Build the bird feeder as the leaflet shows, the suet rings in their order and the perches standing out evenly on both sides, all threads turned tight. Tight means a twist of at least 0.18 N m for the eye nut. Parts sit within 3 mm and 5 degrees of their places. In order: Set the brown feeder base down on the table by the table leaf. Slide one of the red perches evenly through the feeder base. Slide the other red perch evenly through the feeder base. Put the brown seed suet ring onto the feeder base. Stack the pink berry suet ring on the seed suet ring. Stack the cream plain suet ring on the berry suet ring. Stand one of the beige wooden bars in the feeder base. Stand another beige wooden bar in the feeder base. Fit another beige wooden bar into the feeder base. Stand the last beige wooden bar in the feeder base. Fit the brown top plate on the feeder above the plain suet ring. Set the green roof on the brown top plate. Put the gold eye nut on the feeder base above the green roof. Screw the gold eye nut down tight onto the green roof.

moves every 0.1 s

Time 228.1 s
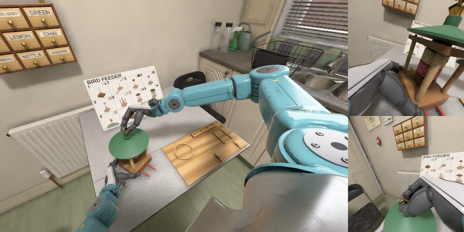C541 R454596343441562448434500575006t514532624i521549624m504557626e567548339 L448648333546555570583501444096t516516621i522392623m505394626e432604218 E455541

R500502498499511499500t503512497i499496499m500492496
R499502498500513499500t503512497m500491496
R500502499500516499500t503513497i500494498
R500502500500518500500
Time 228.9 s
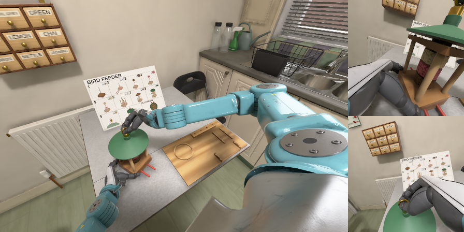C541 R454596343424562480475500597000t513538623i522548624m505556626e569560336 L448648333546555570583501444096t515516621i522392623m505394626e432604217 E455541

R499501499500519500500
R499501498500519500500t504515494i498492496m500491496
R499501498500519499500t505516494i498491495m500490495
R498501499500519499500t505517493i498490495
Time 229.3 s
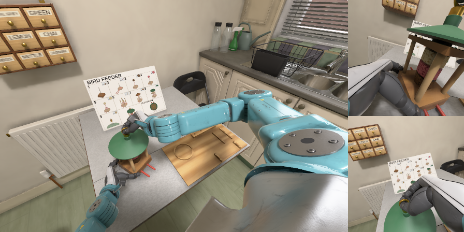C541 R454596342421562501501500600000t512538623i520548624m504557627e562566337 L448648333546555570583501444096t515516621i522392623m505394626e432604218 E455541

R498501499500519500500
R499501499500519500500t506519492i500488494m500489494e469516499
R499501499500519500500
R498501499500519499500t506520492i501487494m501488494
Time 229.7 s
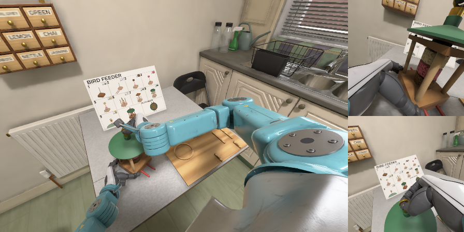C541 R454596342423561518523500597000t511539622i518548623m504557627e551572337 L448648333546555570583501444096t515516621i522392623m505394626e432604217 E455541

R498502498500519499500t507521491i501487494
R498501499500516499500t507522490i500486493m501487493
R499501499500512499500
Rt507523489i497485491m499485492
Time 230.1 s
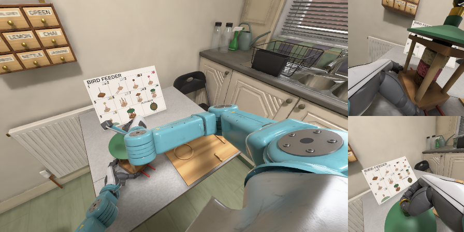C541 R454596342429561534544501590000t510539622i519549624m505558627e541577335 L448648333547555570583501444096t515516621i522392623m505394626e432604218 E455541

R499502501501504499500
hold
hold
Rt508523490i498485492
Rt507517493i499491495m501490494
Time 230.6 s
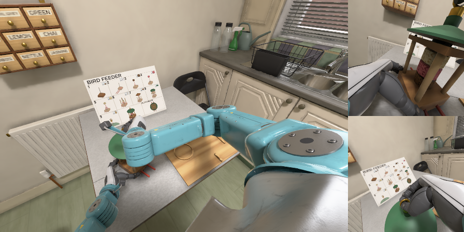C541 R454596342429561536545500589000t510539622i521548623m503558627e539578334 L448648333547555570583501444096t515515621i522392623m505394626e431604218 E455541

Rt506502500i500505500m501500497
Rt505488503i500517502m501507498
R500501501t505484503m501508499
Rt504482503i499516502m500510500
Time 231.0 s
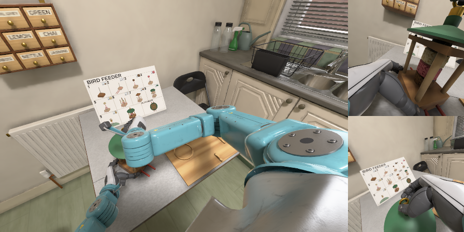C541 R454596342430562536546500589021t514528624i522564625m504565625e539578334 L448648333546555570583501444096t516515621i522392623m505394626e432604218 E455541

Rt503488501i499508501m500506500 L500501500
Rt500497500i500503500m500502500
Rt499502500
hold
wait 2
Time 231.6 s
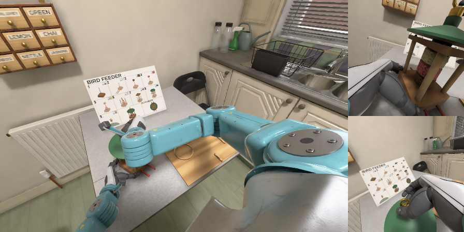C541 R454596342430562537546500589030t515524625i521568625m504569625e539578334 L448647333546555570583501444096t516515621i522392623m505394626e432604218 E455541

R501497500500496500500e506493504 Lt499497501i498507502m500504501
R502493500500493500500 Lt500499500i500501500m500501500
R503491501500491500500 Lt500501500i500499500m500499500
R503490501499491500500 Lt500502499i500499499m500499499
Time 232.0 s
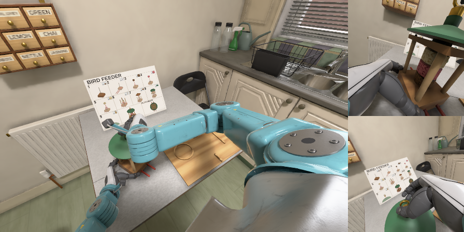C541 R455593342427562531539500592030t515524625i521568625m504569625e543575336 L448648333546555570583501444096t516517620i523390622m505393626e432604217 E455541

R502490500499490500500 Lt500502499i499499499m500498499
R502490501500491501500 L499500499t500502498i499499498m500498498
R503491504500493500500 L496495494t500506496i499493495m500490493
R503491509500495500500 L492490488t500507496i499492495
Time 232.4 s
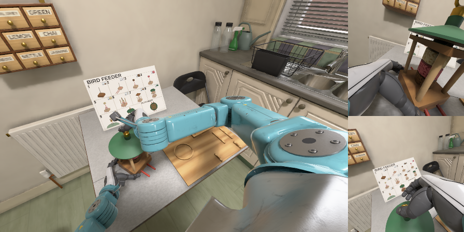C541 R456589342424562521527500596030t515524625i521568625m504569625e550570337 L447647332546555570583500444096t516521618i522387620m505389623e430604216 E455541

R504488520500495500500 L489487485t499503498i499495497
R506484531500495500500 L488486483
R508481538500494500500e529474503 L488484481
R508480538500494500500e527475501 L488484480
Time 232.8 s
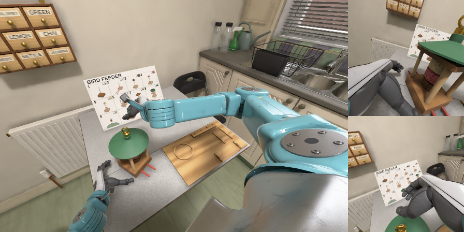C541 R458583354423562515519500598030t515524625i521568625m504569625e560562339 L442641324546555570583500445096t515523616i521382617m505382618e422604208 E455541

R507483532500495501500e521481499 L488486482t500501500
R505488523500496501500 L491489486
R503494513 L495494492
R501498505 L498497497
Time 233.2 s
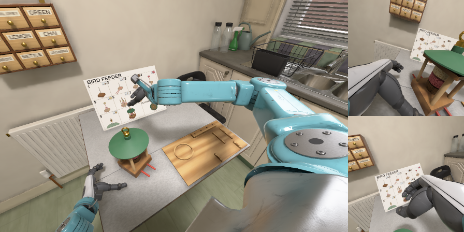C541 R460577364422561510513500599030t515524625i521568625m504569625e567556338 L438636318547555570583500445096t515524616i521382617m505382618e416602202 E455541

hold
hold
hold
hold
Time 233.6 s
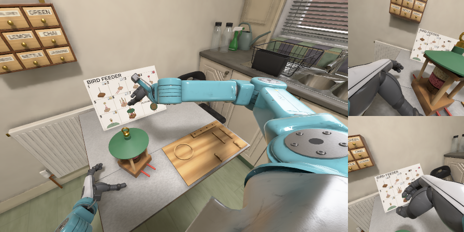C541 R460577364422561510513500599030t515524625i521568625m504569625e567556338 L438636318547555570583500444096t515524616i521382617m505382618e416602202 E455541

hold
hold
hold
hold
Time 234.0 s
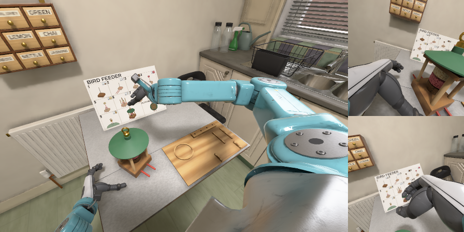C541 R460577364422561510513500599030t515524625i521568625m504569625e567556338 L438636318547555570583500444096t515524616i521382617m505382618e416602202 E455541

done
